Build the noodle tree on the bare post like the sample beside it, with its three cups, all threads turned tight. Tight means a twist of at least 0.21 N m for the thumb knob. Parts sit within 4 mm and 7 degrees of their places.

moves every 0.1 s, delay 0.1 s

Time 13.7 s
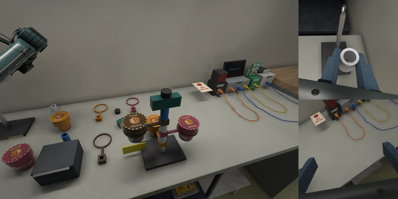C534 R612538317513557581599500484110e634538210 L359555370419558499499500600026e391551302 E514534

L484482504500494501500
L494492502
hold
hold
hold
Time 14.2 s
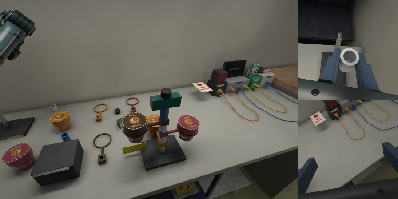C534 R612538317513557581599500484110e634538210 L351546371419558491489500599026e396544307 E514534

hold
hold
L501501501
hold
L500501500
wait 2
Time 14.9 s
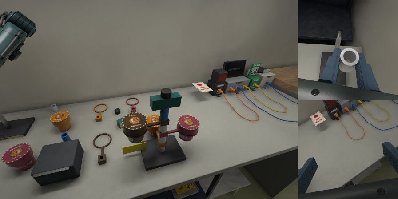C534 R612538317513557581599500484110e634538210 L351547371419558491489500599026e396545307 E514534

L489500495
L477500490501500500500
L470500487
L469500487
L471500488
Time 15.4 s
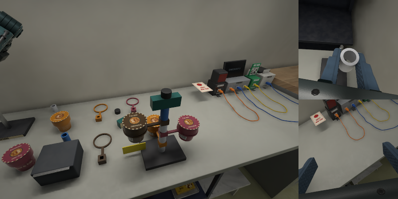C534 R612538317513557581599500484110e634538210 L341547367419558491489500599026e393545304 E514534

L474501489500500501500
L484506493
L495511498
L500513501
L501513500
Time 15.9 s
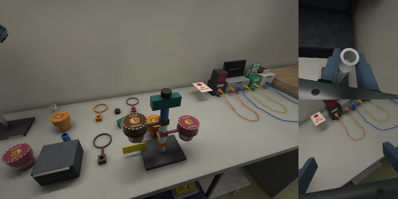C534 R612538317513557581599500484110e634538210 L332550363418557491489500599026e388546299 E514534

L500513500
L500513500
L500508500
hold
hold
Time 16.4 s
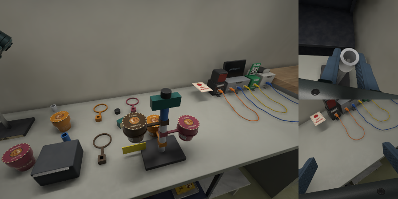C534 R612538317513557581599500484110e634538210 L332556363418557492489499599026e387549297 E514534

hold
L500512499
L500525500
L499539500
L499547500
L499550500
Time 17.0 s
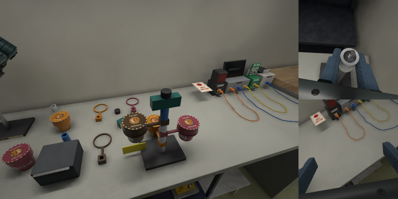C534 R612538317513557581599500484110e634538210 L332566364418557492490500599026e385552295 E514534

L500551500
L500551500
L500552500
L500551500
L500550500
